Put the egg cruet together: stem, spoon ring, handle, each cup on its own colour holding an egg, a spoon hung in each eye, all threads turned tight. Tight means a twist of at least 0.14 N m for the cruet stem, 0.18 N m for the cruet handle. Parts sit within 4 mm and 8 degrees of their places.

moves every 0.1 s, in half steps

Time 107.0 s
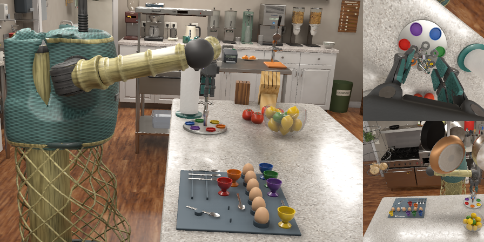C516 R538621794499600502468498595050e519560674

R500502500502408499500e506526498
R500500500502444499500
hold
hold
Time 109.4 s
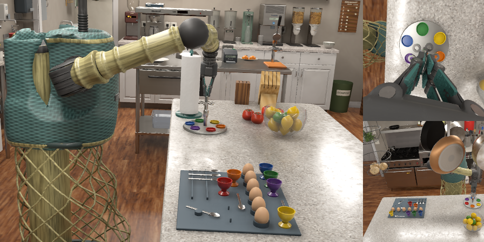C516 R538621794499600502599501484007e514542677

R501500502497604503500
R503500501498602505500e482458517
R503500501498602505500e482462521
R503500501496604506500e481460524
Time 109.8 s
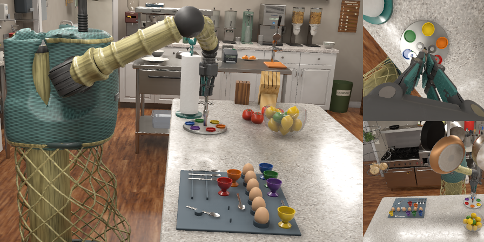C516 R538621794500600503559502420007e509531680

R503500501496604508500
R503500501498604507500e477456525
R503500501499604504500e475458526
R504500499499604504500
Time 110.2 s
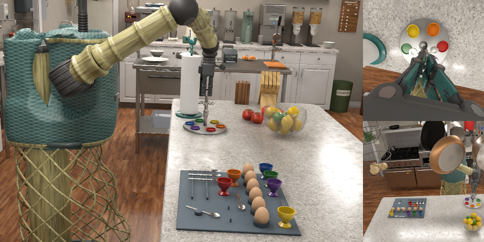C516 R538621794499600502486502401007e504521686

R504500499499604504500e469454532
R504500499497606503500e467454534
R504500499497602503500
R504500499497602503500e461452545
